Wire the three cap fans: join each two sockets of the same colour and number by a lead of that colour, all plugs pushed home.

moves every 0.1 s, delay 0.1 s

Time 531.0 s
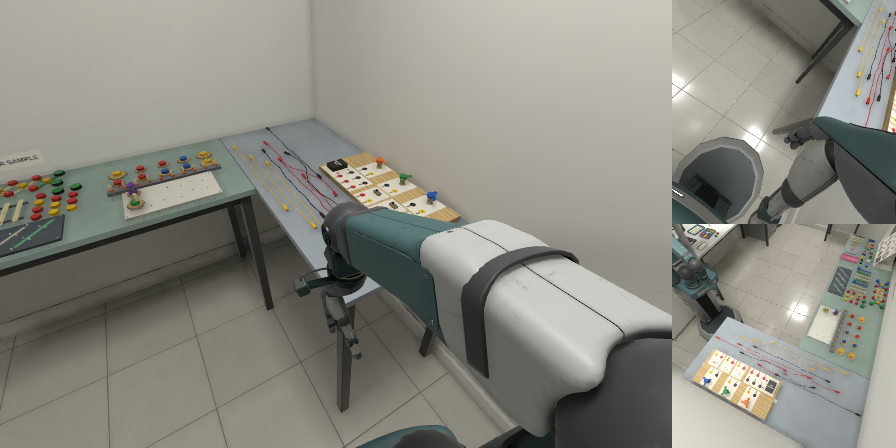C540 R505629322521582447470557576096t515488623i521606624m504606625e536536253

hold
B500500503
B500500511
B500500523
B500500536
B500500547
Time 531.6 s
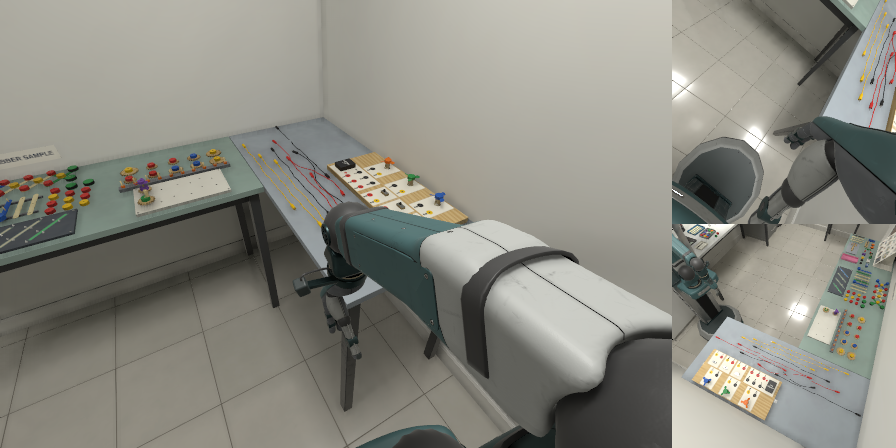C540 R505629322521582447470557576096t515488623i521606624m504606625e536536253

B500500556
R499500500 B500500564
B500500571
B500500577
B500500580
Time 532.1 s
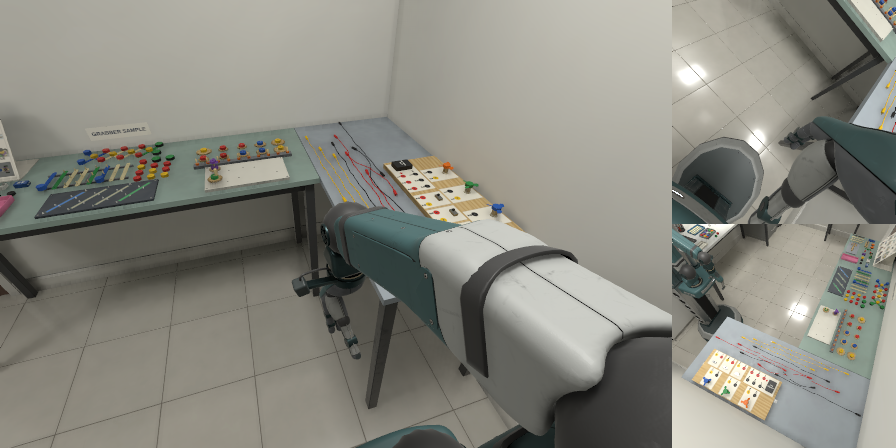C540 R504629322521582447470557576096t515488623i521606624m504606625e536536254

B500500582
B500500582
B500500580
B500500576
B500500572
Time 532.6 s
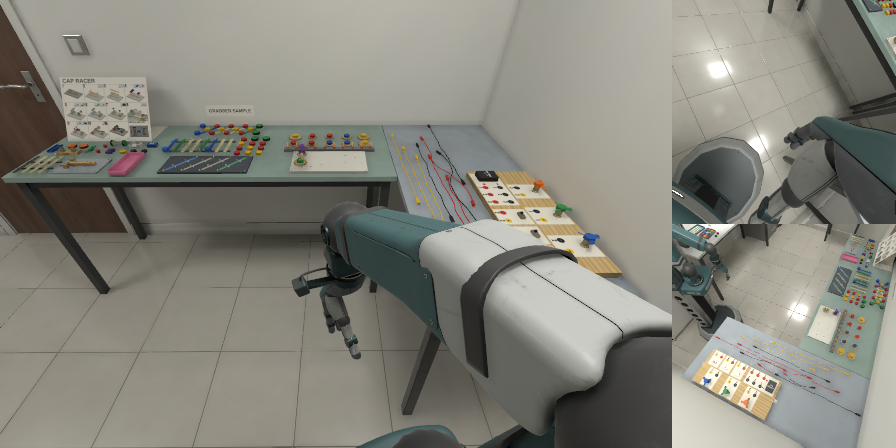C540 R504629322521582447470557576096t515488623i521606624m504606625e536536254

B500500565
B500500556
B500500546
B500500536
B500500525
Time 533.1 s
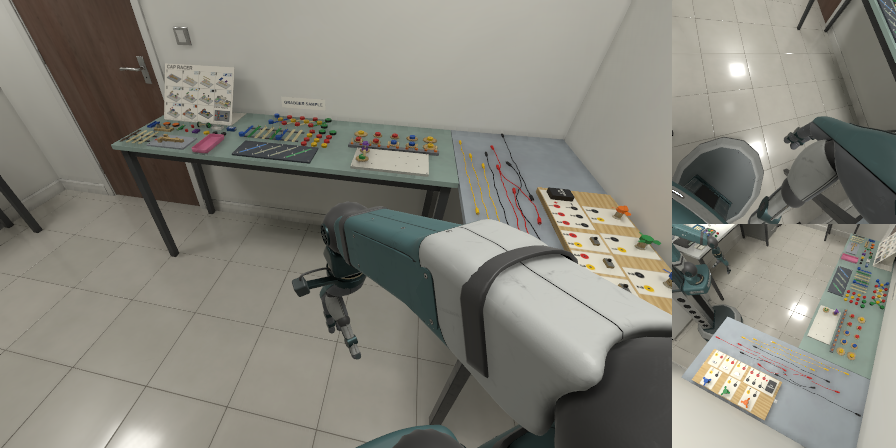C540 R504629322521582447469557576096t515488623i521606624m504606625e536536254

R501500500 B500500513
B502500504
B507500499
B514500497
B522500496
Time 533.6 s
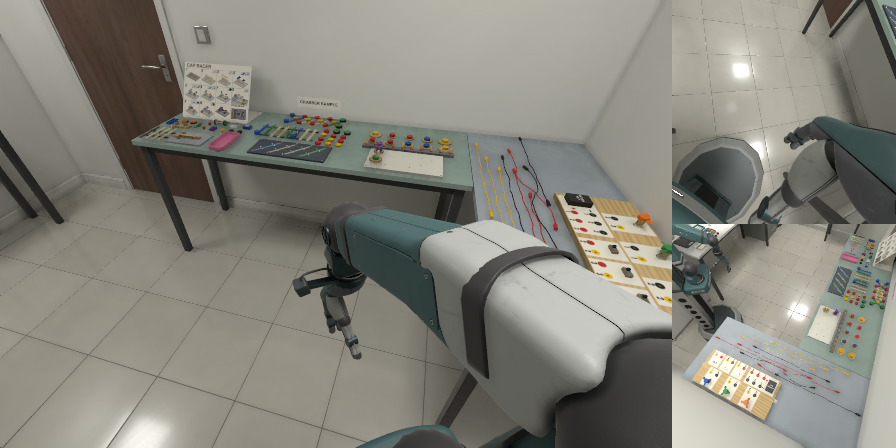C540 R504629323521582447469557576096t515488623i521606624m504606625e536536254

B529500495
B536500495
B542500494
B548500493
B554499492
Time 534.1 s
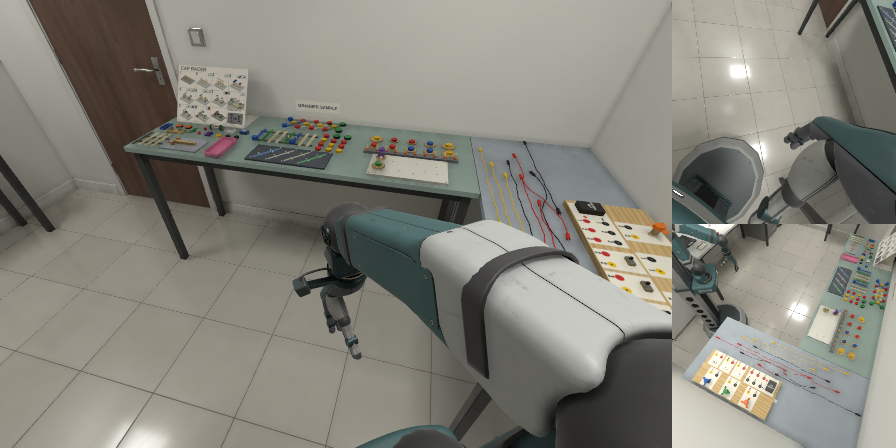C540 R504629323521582447470557576096t515488623i521606624m504606625e536536254

B559499492
B563499492
B567500493
B570499491
B573499490
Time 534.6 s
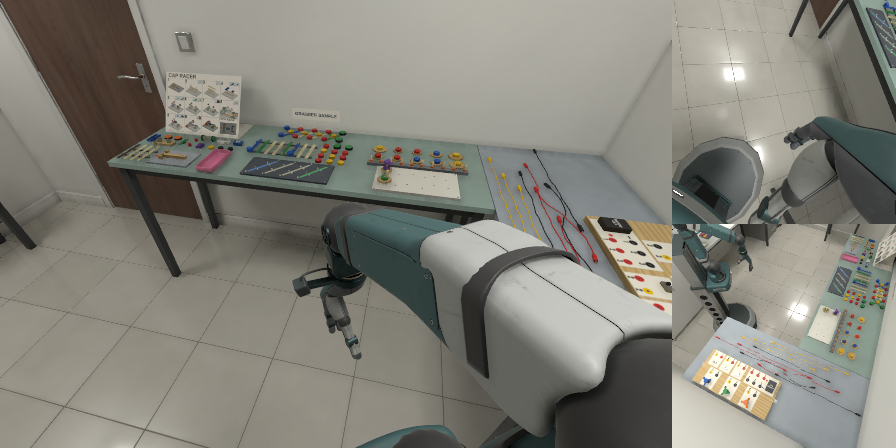C540 R504629323521582447470557576096t515488623i521606624m504606625e536536254

B574499490
B576500492
B576499490
B576499489
B574499490
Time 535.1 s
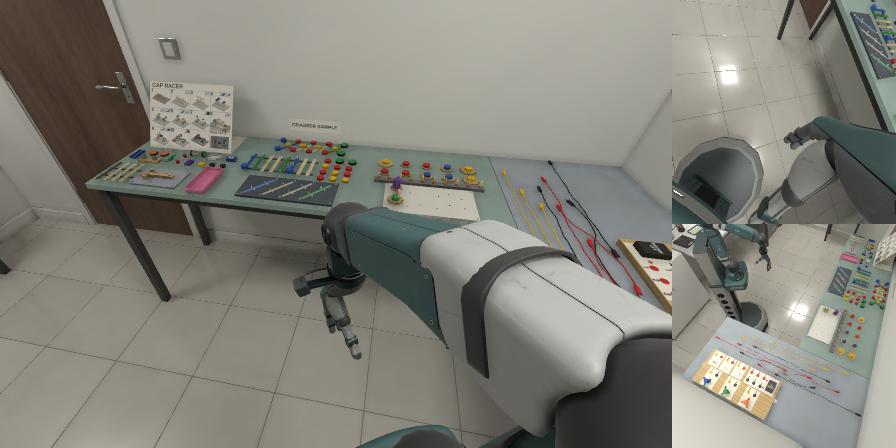C540 R505629322521582447470557576096t515488623i521606624m504606625e536536253

B572500492
B570499491
B567499491
B563499492
B558500494
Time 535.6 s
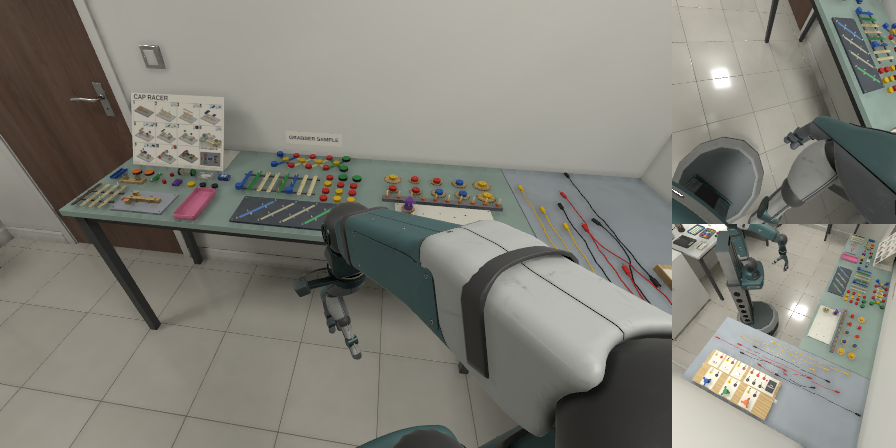C540 R505629322521582447470557576096t515488623i521606624m504606625e536536253

B553500493
B547500493
B541500493
B535500495
B528500496
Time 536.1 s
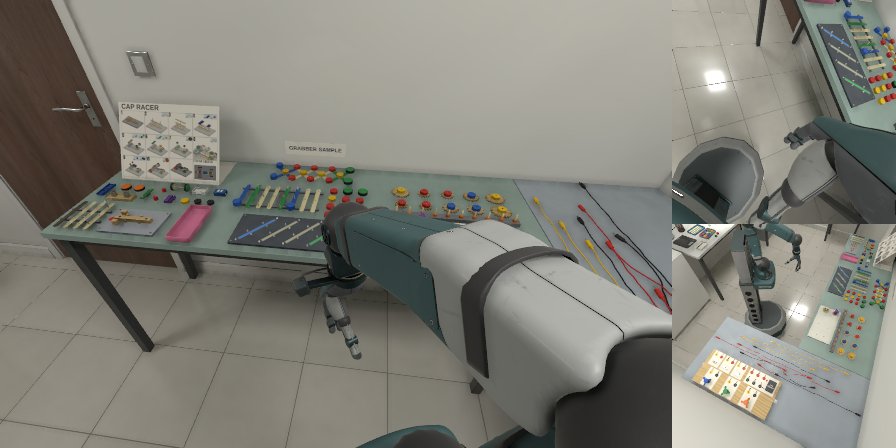C540 R505629322521582447470557576096t515488623i521606624m504606625e536536253

B521500497
B514500498
hold
B502500497
B502500492
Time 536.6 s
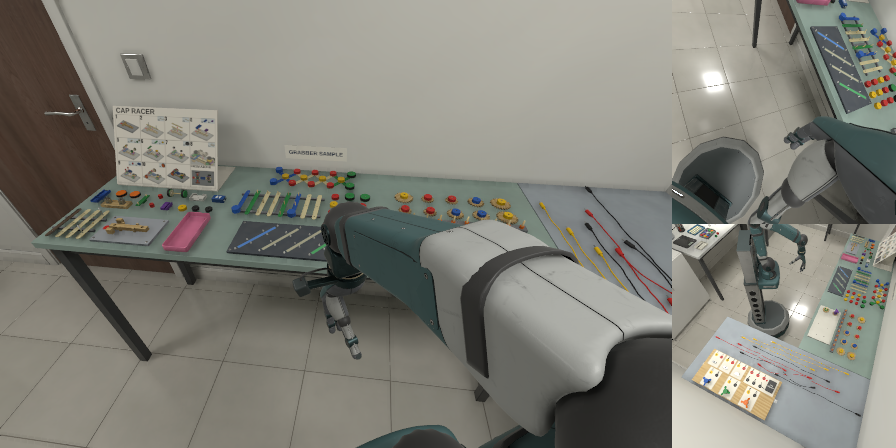C540 R505629322521582447470557576096t515488623i521606624m504606625e536536254

B505500485
B507500477
B509500471
B511499464
R501500501 B514499458
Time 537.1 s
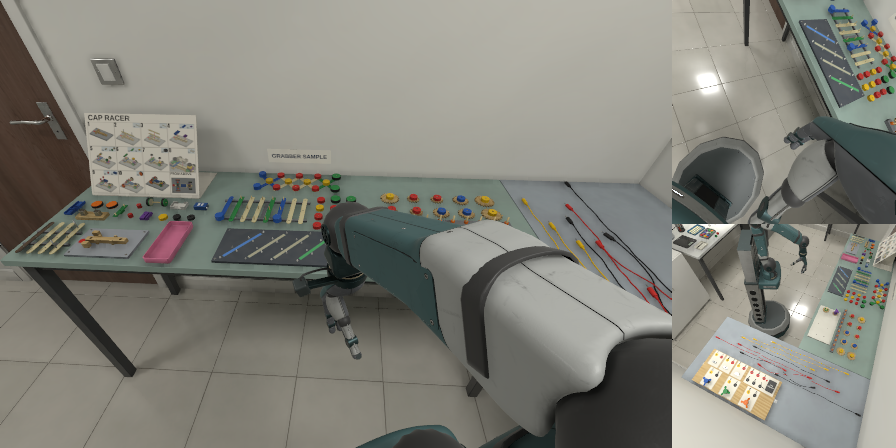C540 R505629323521582447470557576096t515488623i521606624m504606625e536536254

B516499452
B517499448
B519499442
B521499437
B522498432
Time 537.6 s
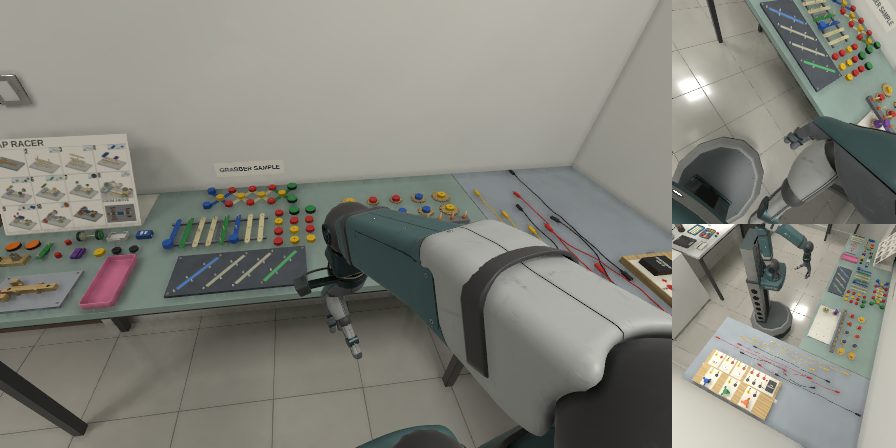C540 R505629323521582447470557576096t515488623i521606624m504606625e536536254

B523498427
B524498424
B526498422
B527498418
B527498416
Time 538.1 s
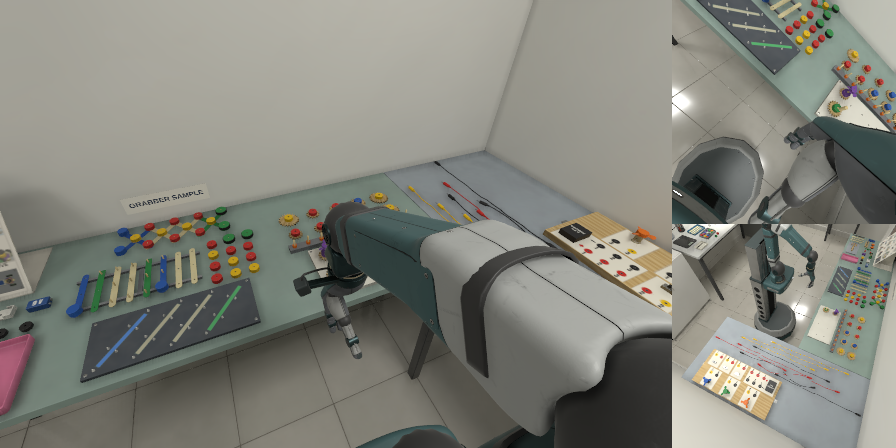C540 R505629323521582447470557576096t515488623i521606624m504606625e536536253

B528498414
B528497413
B529497412
B528497413
B528497415
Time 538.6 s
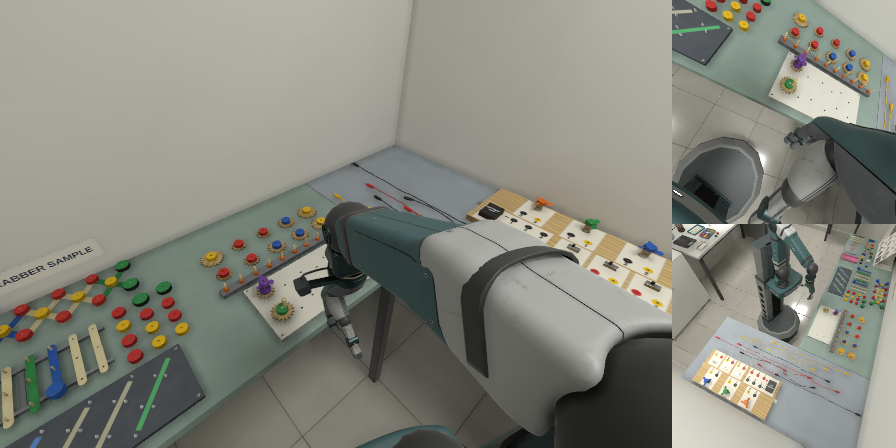C540 R505629323521582447470557576096t515488623i521606624m504606625e536536253

B527497414
B527497416
B527497419
B526498422
B525498425
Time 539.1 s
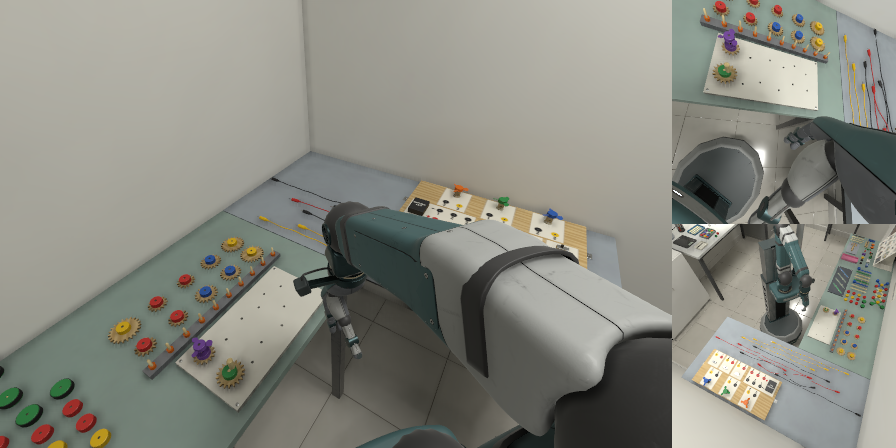C540 R505629323521582447470557576096t515488623i521606624m504606625e536536253

B523498427
B522498430
B521498435
B519498440
B517498445
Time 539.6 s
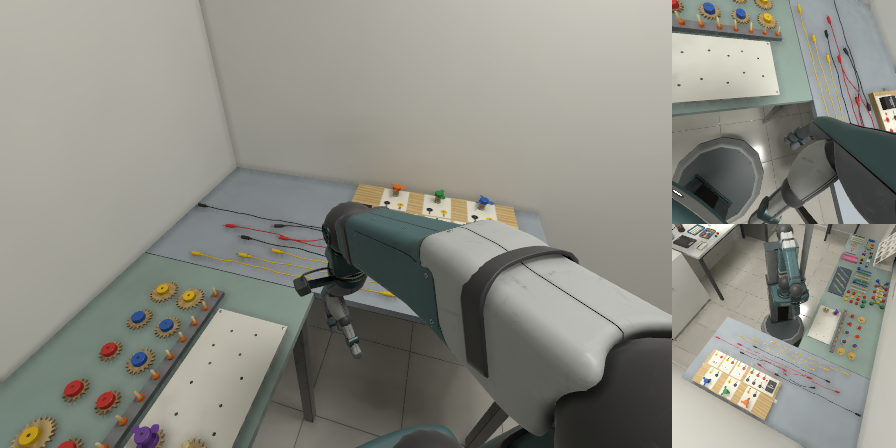C540 R505629323521582447470557576096t515488623i521606624m504606625e536536253

B515498451
B514498456
B512498463
B510499470
B507499477
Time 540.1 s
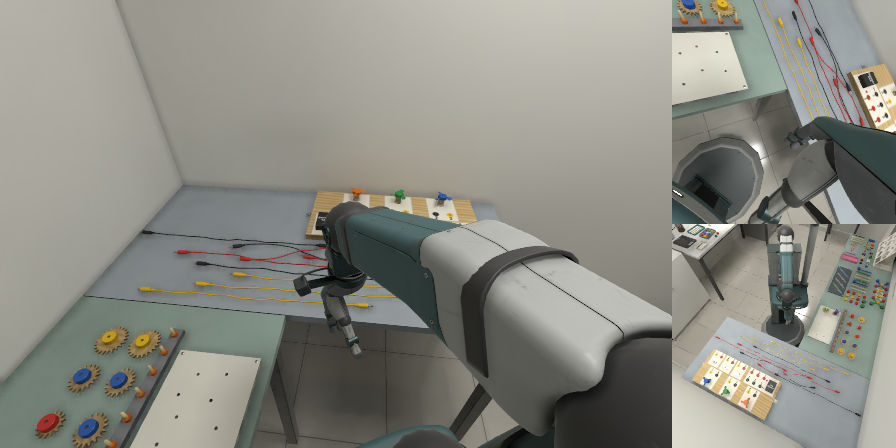C540 R505629323521582447470557576096t515488623i521606624m504606625e536536253

B505499482
R499500499 B503499487
hold
hold
hold
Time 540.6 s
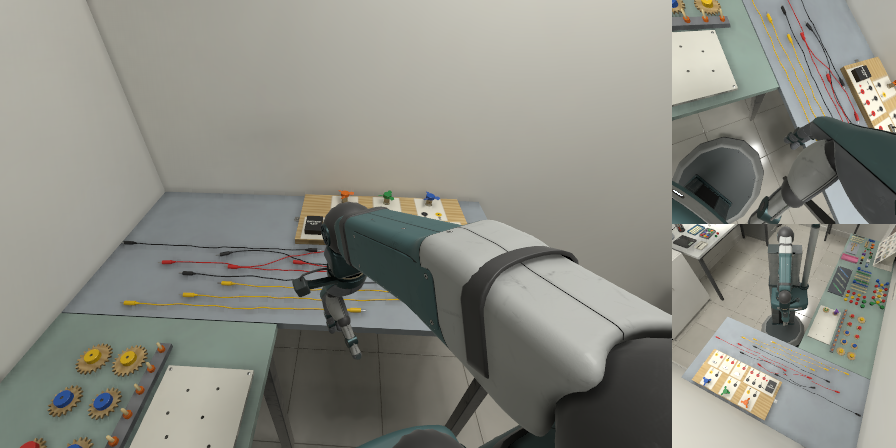C540 R504629322521582447470557576096t515488623i521606624m504606625e536536254

hold
hold
hold
B500500500
Rm500497500
Ri498500500m500480498
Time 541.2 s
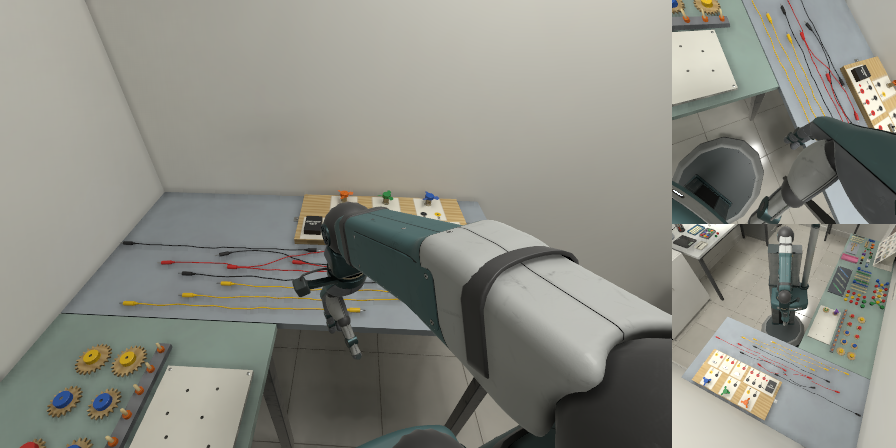C540 R504629322521582447470557576096t515488623i521606624m504606625e536536253

Ri496500500m500453483
Ri495500500m502444459
Rm502459454
Ri498500500m502483466
hold
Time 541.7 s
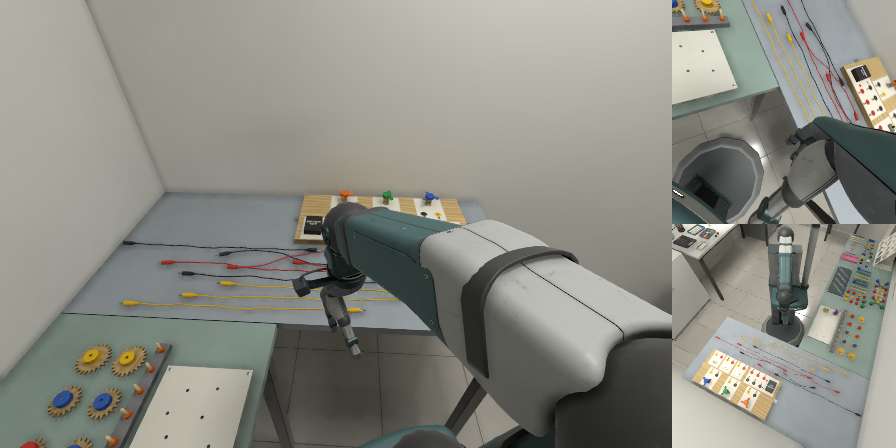C540 R504629322521582447470557576072t515488623i516604624m506545583e536536253

hold
hold
R500498500
R500494500e500494500
R500488500e500487500
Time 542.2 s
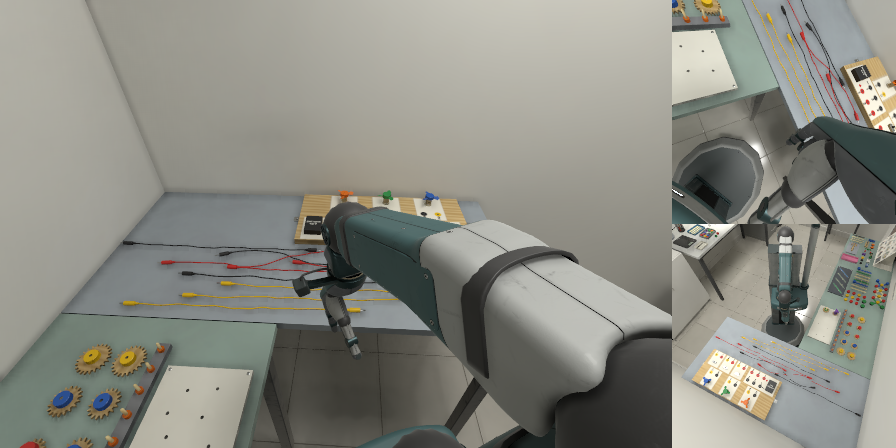C540 R504629322521582447470557576072t515488623i516605624m506543575e536536253

R500482500e500481501
R500478500e500479500
R500473500e501478498
R500474500e501478498
R500477500e500478500
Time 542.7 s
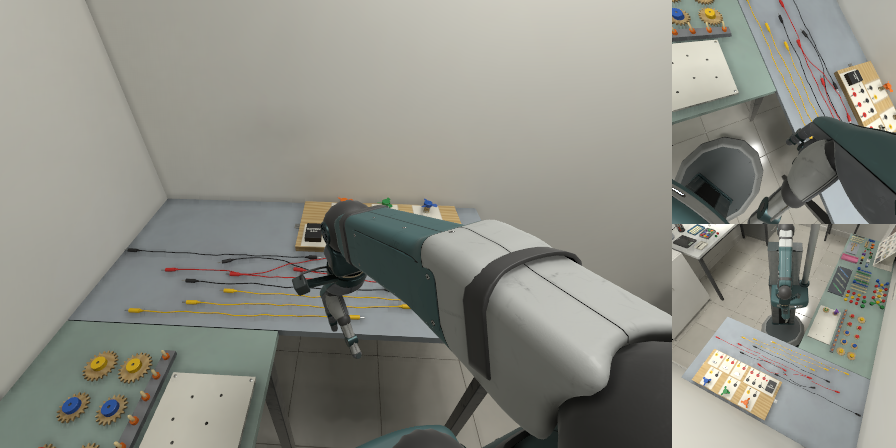C540 R504628322521582447469557576072t515488623i516605624m506543575e537535253

R500479500e500478501
R500479500e500478500
R500478500e500478500
R500477500e500478500
R500477500e500478500
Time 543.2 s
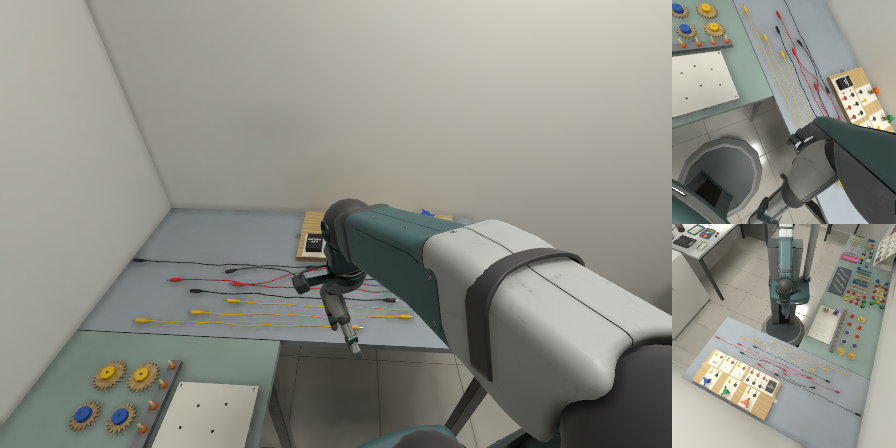C540 R504627322521582447470557576072t515488623i516605624m506543575e537535253

R501478500e500478500
R501478500e500478500
R500479500e500478500
R500479500e500478501
R500479500e500478501
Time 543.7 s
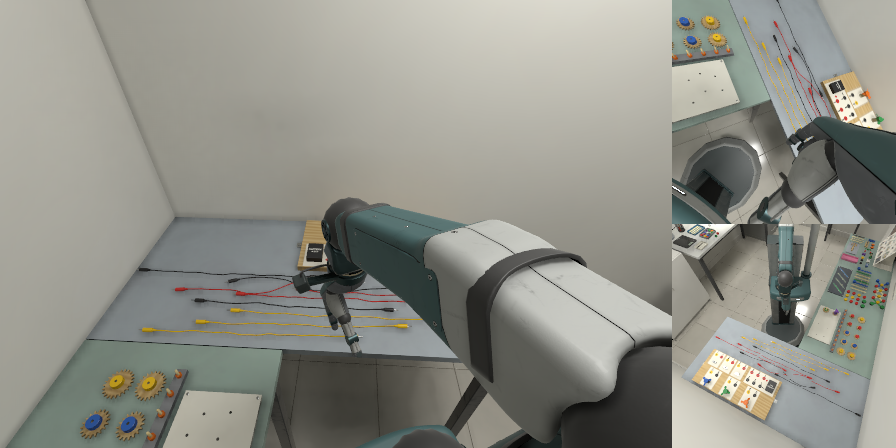C540 R504627322521582447470557576072t515488623i516605624m506543575e537535253

R500478500e500478500
R500479500e500478500
R500479500e500478500
R500482500e499478501
R500486500e499479503
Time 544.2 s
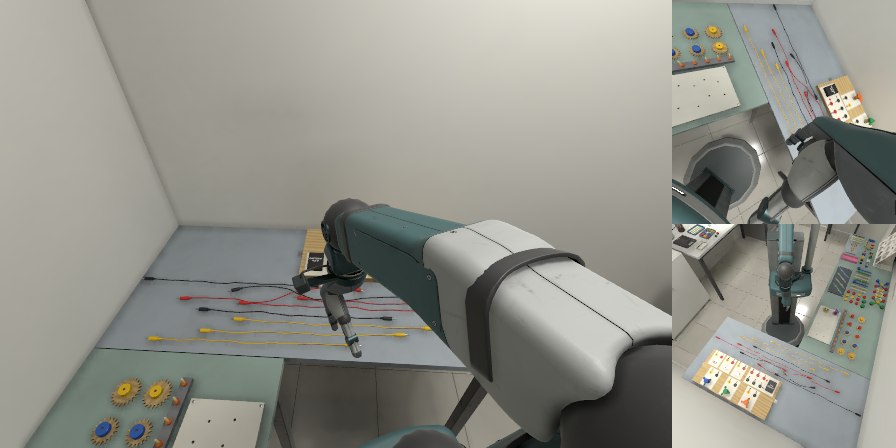C540 R505628322521582447470557576072t515488623i516605624m506543575e537535253

R500492500e499487502
hold
hold
hold
hold
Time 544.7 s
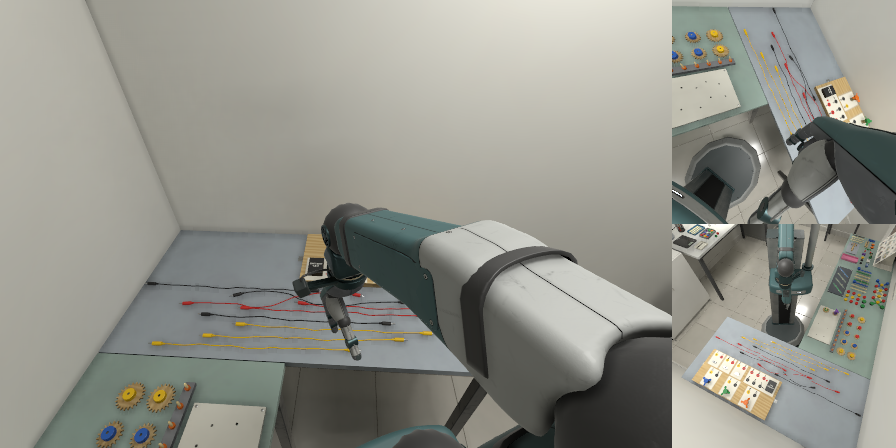C540 R505629322521582447470557576072t515488623i516605624m506543575e536536253

R502503512502501501500t500504501i499496501
R504507526505501502500t500512501i499489501
R507512543508501502500t500512501i500489501
R510516554511501502500t500512499i500487496
R515519560512501502500t500510494i500487489
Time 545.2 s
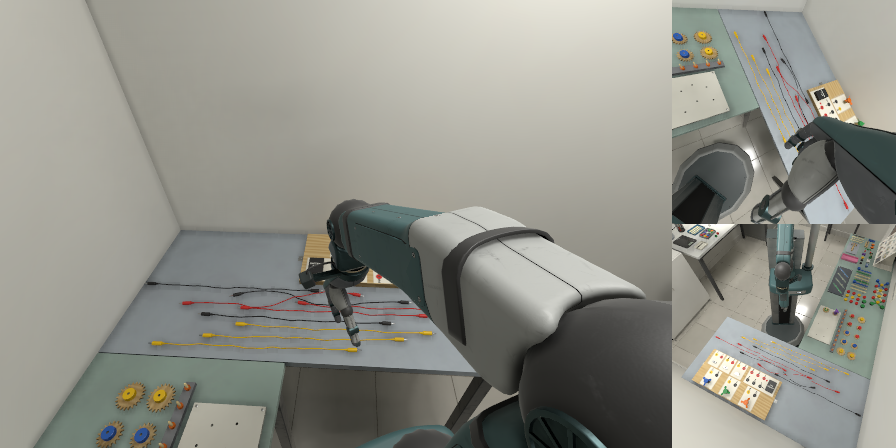C540 R506633335519586453469550581055t515499624i515594625m506543575e532535264

R520520561513501501500t500512487i501486483
R526521560514501500500t500511484i501489486
R531522558514501499500t501510488i501490493
R535523556514501498500t501512493i501490498
R538524553514501497500t501510497i501495500
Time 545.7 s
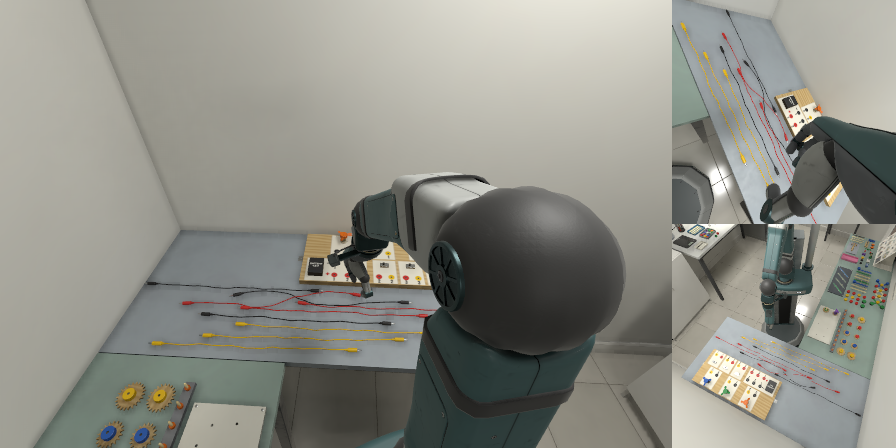C540 R517644367517595472471532590027t516516608i516574608m506543575e529536286

R542524550514501496500t501510499i501495500
R546524546513502495500t500501499i500497499m500500499
R550525543513502495500t500506497i502489495m500500497
R552525539513502494500t501500500i500498500m500501500
R553525534512502493500t501501501m500500501
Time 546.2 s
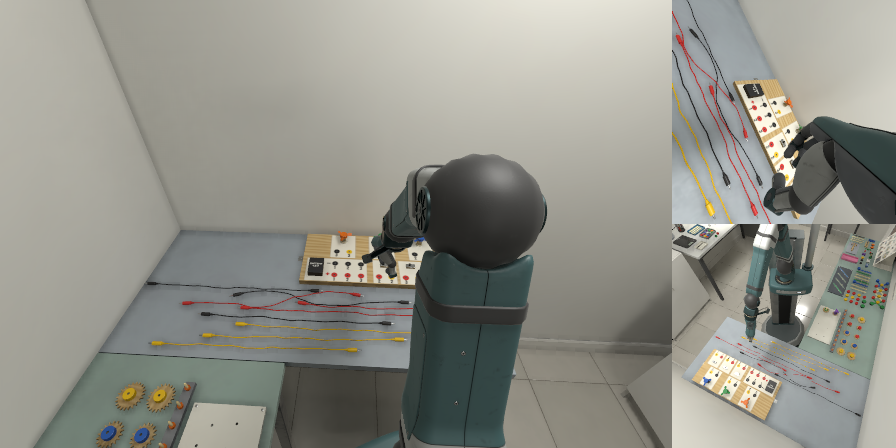C540 R539657392524597493475513596011t517527605i518563605m506543573e534543306

R552524529511502493500t500501500i500499501m500500501
R543520522509502494500t501512496i502488495m500500497
R531513515507501495500t500501500i500501500m500500501
R517506507m500500501
hold
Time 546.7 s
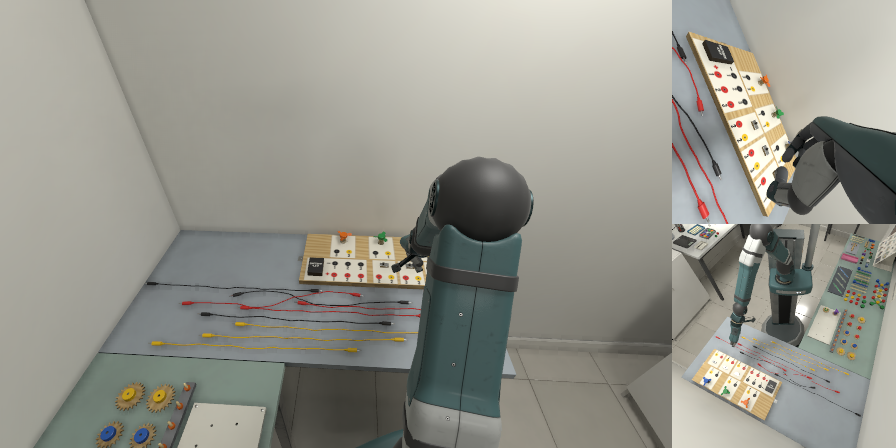C540 R560667405533594506479501598004t518533605i518560605m506543573e540550317

hold
R501500499
hold
hold
R492505503501502503500t498489501i498512500
R482511506500505507500t497483510i497521514
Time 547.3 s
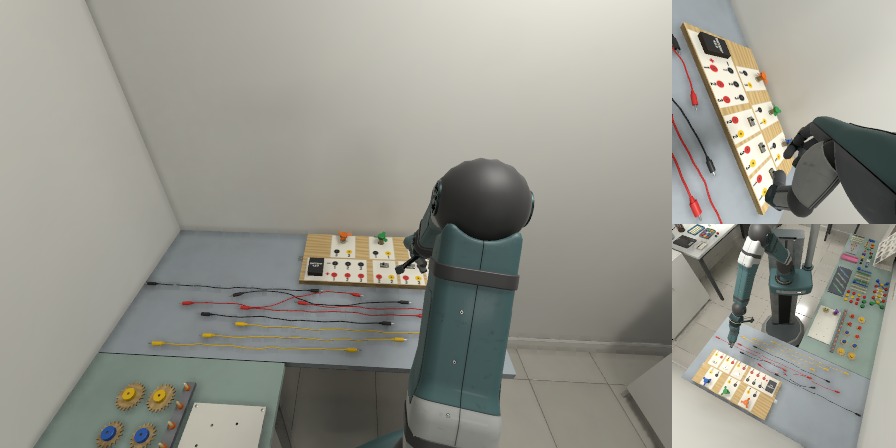C540 R561667405533594507479500598011t518528606i518566607m506543574e540551317

R470518510500507511500t498480516i498522518
R460523513499509514500t500483515
R455527515499510516500t502490509
R453530515499510515500t500496503
R457534514499508513500t500499501
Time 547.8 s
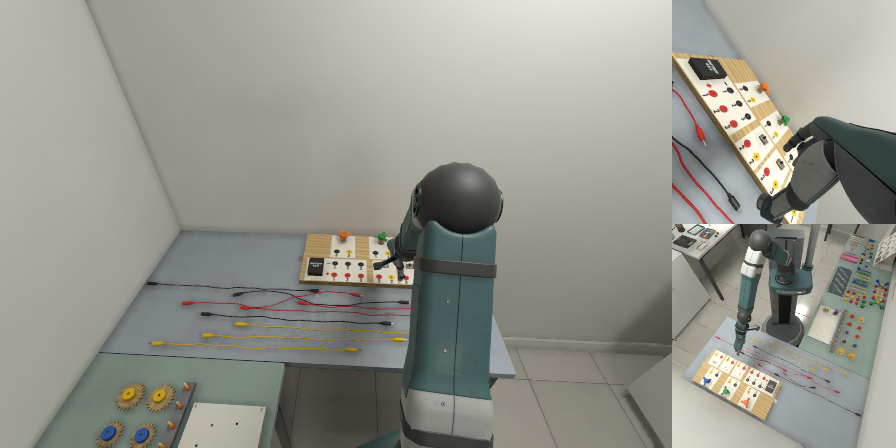C540 R542679410512599502494498600048t517504624i515590625m506543574e535558328

R461538512499505510500
R469541509499502506500t499499500
R477542507500499503500
R484535505500498501500
R489526502500498500500
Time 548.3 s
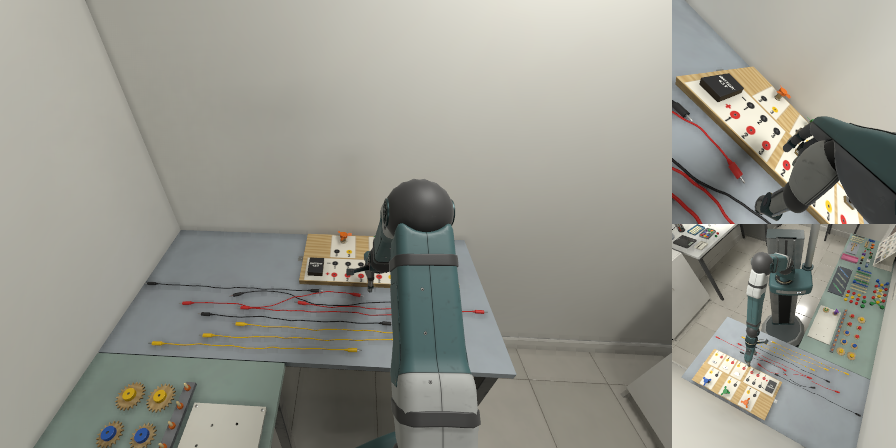C540 R526699415500600500500500600049t515503624i515590625m506543574e530573340

R494513501
hold
hold
hold
R494503489500499500500
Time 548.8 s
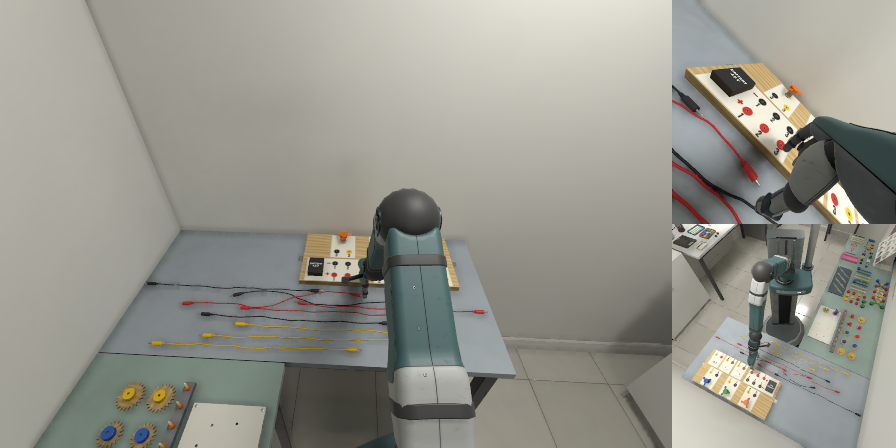C540 R524704416500600500498500600049t515503624i515590625m506543574e529576342

R489508479500498500500
R489514479500498500500
R493519487500498500500
R497520492
R498517493
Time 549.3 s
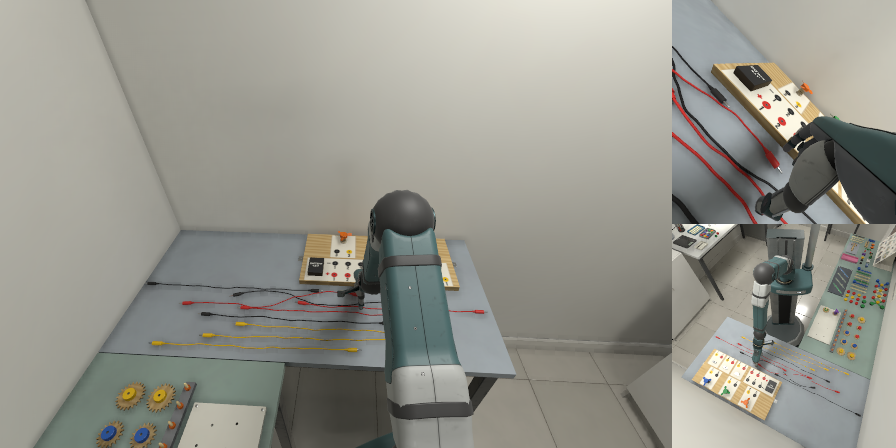C540 R520711408500600500495500600049t515503624i515590625m506543574e527579343

R497510489
R496502485500499500500
R497492486
R498486490500500501500
R502483498501505504500
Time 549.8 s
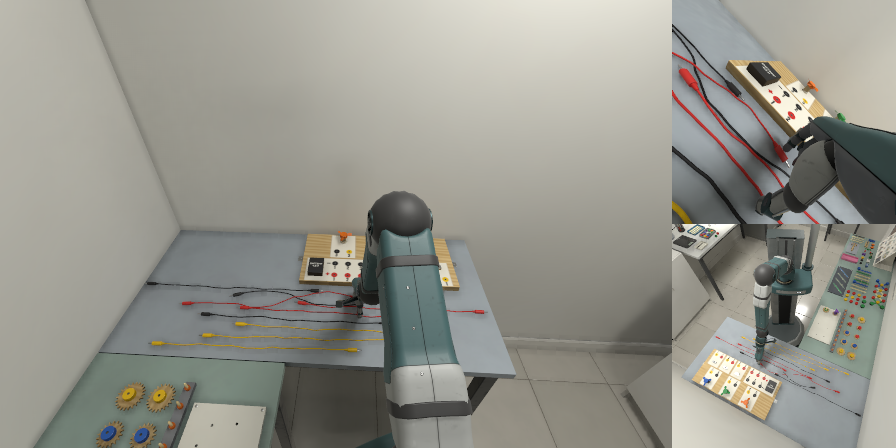C540 R519711402500600500495500600049t515503624i515590625m506543574e526576342

R506483506501511507500
R510489512501518512500
R512496515501521514500
R511500513501518512500
R508500509501512508500
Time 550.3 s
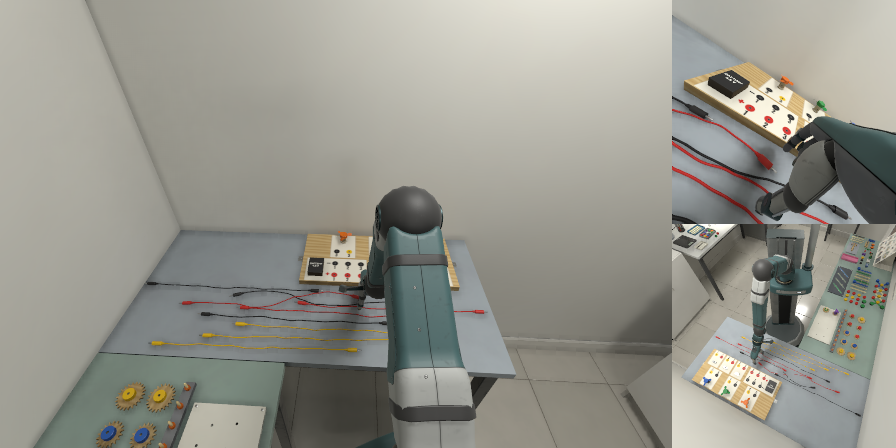C540 R522706407481598505523500597049t515503624i515590625m506543574e529575341

R504499504501507504500
R502500501
hold
R500500500
Rt501501499i500497496
R499501500500500500500t501508493i500488482
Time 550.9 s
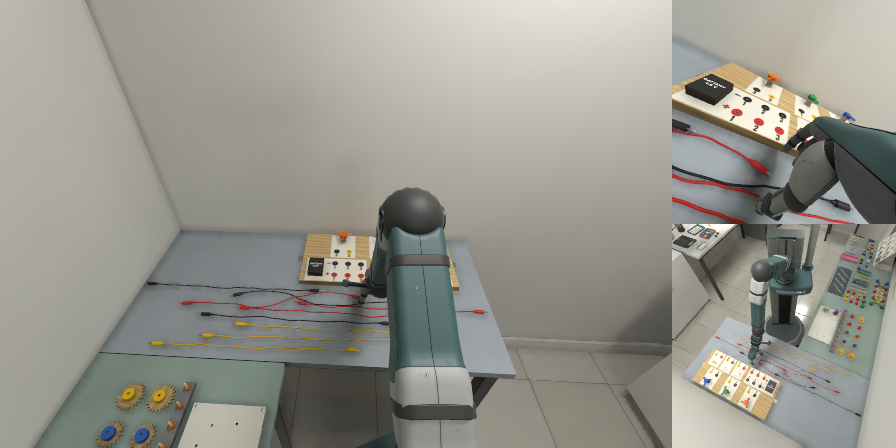C540 R523706409478597507529500596048t515503624i515590625m506543574e530575341

R498504501t501512484i501489483
R496505503501501501500t500510484i501491487
R495506504501501502500t500509488i501491496
R494507505501501502500t501510495i501489500
R493509506501501502500t501509498i501490500
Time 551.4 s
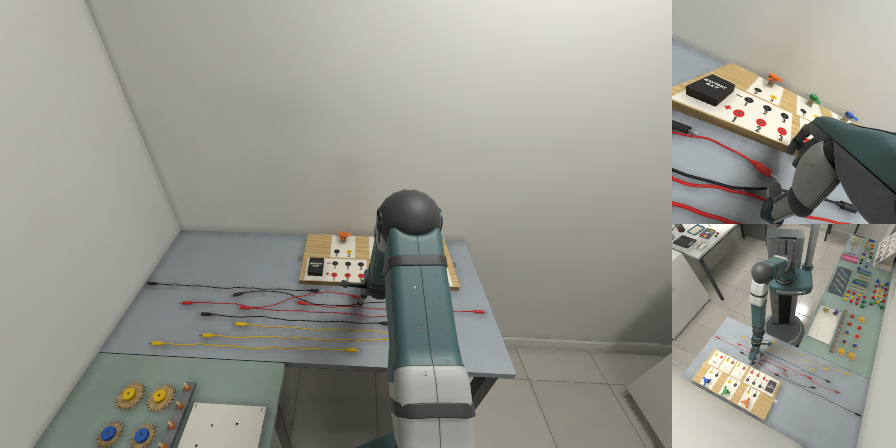C540 R521709410476597508530500595025t516518607i517572608m506543574e529578343

R493509506501501502500t501510499i500495500
R493510505500501502500t500500499i501498498
R494509505500501502500t500507497i502490495m500500498
R495510503501501502500t500499500i500499500m500501500
R497509502t500501501m500500501
